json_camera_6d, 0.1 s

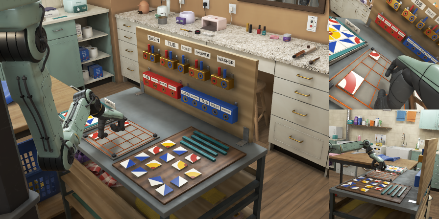R -233 113 1688, 3 88 47, 74 -34 58, 29, tips 22 23 129, 22 89 131, 8 52 88, -14 49 78. Base. Camera 893, -4 -89 -45
{"arm": {"position": [-0.233, 0.113, 1.688], "rotation": [-0.672, -0.333, 0.662, 0.740, -0.336, 0.582], "gripper": 0.029, "thumb": [0.022, 0.023, 0.129], "index": [0.022, 0.089, 0.131], "middle": [0.008, 0.052, 0.088], "ring": [-0.014, 0.049, 0.078]}, "base": [0.000, 0.000, 0.000]}

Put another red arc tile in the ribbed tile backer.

{"arm": {"position": [-0.183, 0.121, 1.665], "rotation": [-0.665, -0.329, 0.670, 0.745, -0.340, 0.573], "gripper": 0.028, "thumb": [0.022, 0.023, 0.128], "index": [0.022, 0.089, 0.131], "middle": [0.008, 0.053, 0.090], "ring": [-0.014, 0.048, 0.079]}, "base": [0.000, 0.000, 0.001]}
